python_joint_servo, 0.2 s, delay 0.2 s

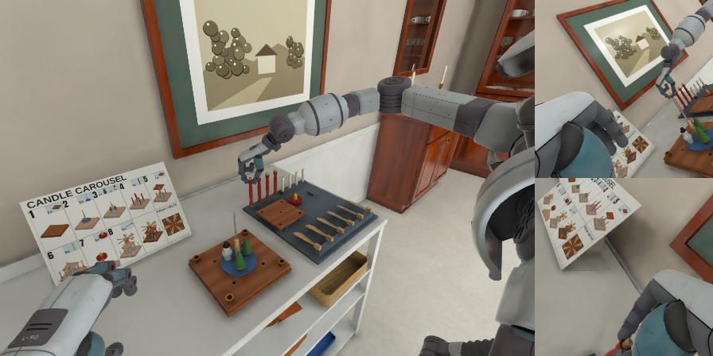R joints 122 32 -107 86 74 -41 35, 881 -35 154, 4 3 -100, 87 50 5, 2, tips 21 41 152, 24 74 154, 9 55 81. L joints 29 51 43 99 104 -89 -46, 560 600 295, 37 -35 -86, -61 60 -51, 62, tips 22 -17 153, 30 -99 154, 6 -99 154. Torso joints 443. Camera 224 640 664, 56 -68 -47, -77 -63 -2
right.servo_j([2.131, 0.561, -1.870, 1.504, 1.285, -0.709, 0.612])
right.gripper.move(0.002)
right.move_thumb(0.021, 0.041, 0.152)
right.move_index(0.024, 0.074, 0.154)
right.move_middle(0.009, 0.055, 0.081)
left.servo_j([0.502, 0.886, 0.750, 1.726, 1.819, -1.545, -0.796])
left.gripper.move(0.062)
left.move_thumb(0.022, -0.017, 0.153)
left.move_index(0.030, -0.099, 0.154)
left.move_middle(0.006, -0.099, 0.154)
torso.move(0.443)

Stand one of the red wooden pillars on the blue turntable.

right.servo_j([2.163, 0.516, -1.861, 1.545, 1.252, -0.759, 0.707])
right.gripper.move(0.000)
right.move_thumb(0.023, 0.055, 0.149)
right.move_index(0.026, 0.061, 0.150)
right.move_middle(0.009, 0.055, 0.079)
left.servo_j([0.502, 0.886, 0.750, 1.724, 1.819, -1.545, -0.798])
left.move_index(0.030, -0.100, 0.155)
left.move_middle(0.006, -0.099, 0.155)
